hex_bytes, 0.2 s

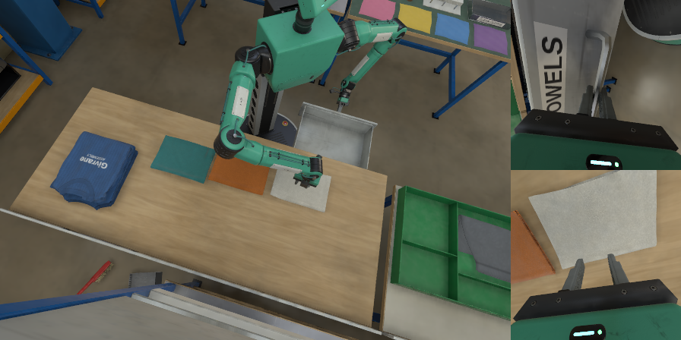R 317 1187 411, 0 100 0, 93 0 -37, 43. L 660 1444 991, -20 63 -75, 18 77 61, 12. Base. Camera 2123, 7 93 37, 100 -8 0

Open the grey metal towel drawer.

8008008008008008009D08088257D3800800800FF0800800800
